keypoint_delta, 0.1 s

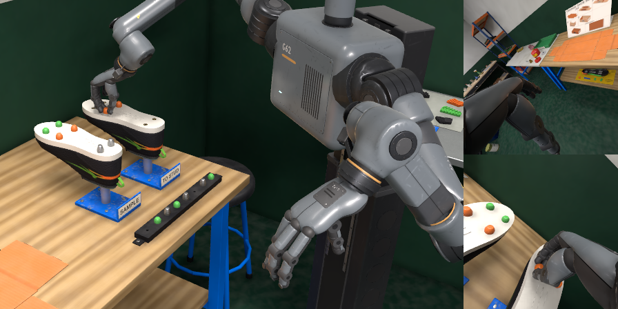R -322 782 1628, 0 100 -1, -89 0 46, 10, tips 16 34 124, 25 59 124, 6 60 125, -13 40 64. L 143 595 752, 0 100 0, 89 0 45, 96, tips 17 13 122, 29 -106 123, 6 -107 125, -18 -107 121. Base. Camera 978, 2 49 87, 100 -5 0

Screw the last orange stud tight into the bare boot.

R498501501485500497515500503t502513496i500494498m500493497r500500498 L499501499500499501500499501
